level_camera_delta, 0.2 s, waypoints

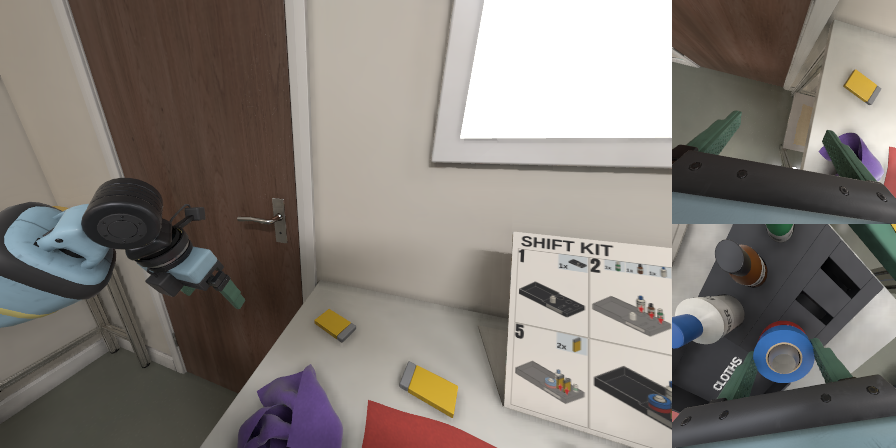R 503 352 -32, 0 100 0, 53 0 -85, 70. L -237 273 356, 13 91 40, 95 0 -32, 110. Base. Head 19 20. Camera 423, 0 34 94, 100 0 0

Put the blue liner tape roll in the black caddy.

R500503500500501500515 L500500500500500500500 B500500500
